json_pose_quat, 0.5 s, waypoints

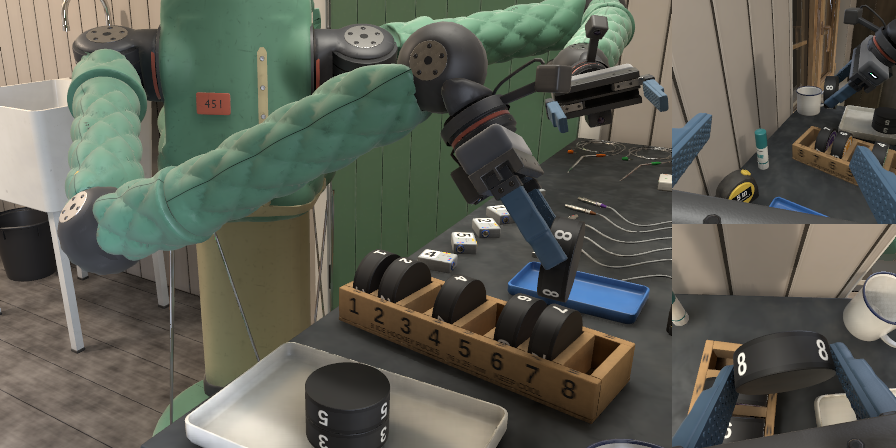R 884 356 158, 51 44 -73, 83 -47 30, 72. L 604 521 231, 98 -18 -11, -20 -95 -25, 110. Camera 1459 122 397, -94 5 -34, 5 100 0
{"right": {"position": [0.884, 0.356, 0.158], "rotation": [0.048, -0.778, -0.511, -0.362], "gripper": 0.072}, "left": {"position": [0.604, 0.521, 0.231], "rotation": [0.027, -0.727, 0.161, -0.667], "gripper": 0.110}}

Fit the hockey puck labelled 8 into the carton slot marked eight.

{"right": {"position": [0.874, 0.403, 0.115], "rotation": [0.140, -0.858, -0.360, -0.338], "gripper": 0.062}, "left": {"position": [0.604, 0.520, 0.232], "rotation": [0.027, -0.727, 0.162, -0.667]}}
